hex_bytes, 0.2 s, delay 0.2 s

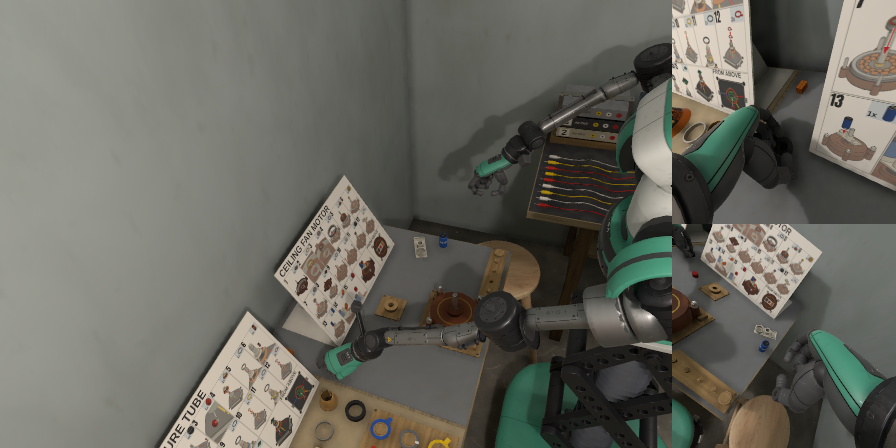R 313 1047 1126, -3 98 -17, -97 1 24, 10, tips 17 29 107, 18 65 108, 6 43 74, -10 40 66, -21 39 60. L -166 1234 723, -14 91 38, 93 0 36, 15, tips 17 -25 106, 18 -66 107, 6 -44 73, -10 -40 65, -21 -39 59. Base. Camera 1235, -9 70 71, 99 13 0

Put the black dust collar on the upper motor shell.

800800800800800800E5E8008008008008008008008008008008008008008008007F38707917DD7F6813FFF8007E67FE7FA8188028007FF7E28018017E38017FF7F0800800800
